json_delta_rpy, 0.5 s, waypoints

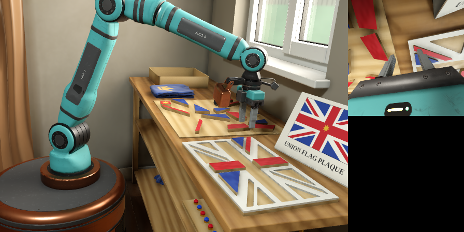R 468 -633 820, 0 0 -100, -31 -95 0, 59. Camera -480 -1409 1202, 59 75 -30, 79 -61 5

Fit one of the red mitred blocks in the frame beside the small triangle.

{"arm": {"position": {"x": 45.1, "y": 80.7, "z": -17.5}, "rotation": {"roll": 0.2, "pitch": -0.2, "yaw": 1.0}}}
